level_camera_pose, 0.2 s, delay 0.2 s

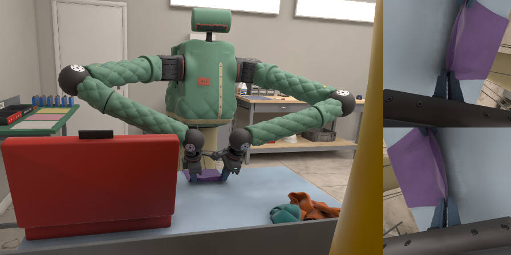R 27 477 1119, 5 91 42, 19 40 -90, 5. L 156 478 1147, -22 91 36, -19 -40 90, 4. Base. Camera 504, 1 22 97, 100 -4 0
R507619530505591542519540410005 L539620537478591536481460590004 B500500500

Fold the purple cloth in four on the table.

R510620515506593536519535408001 L542620523479593531480465592001
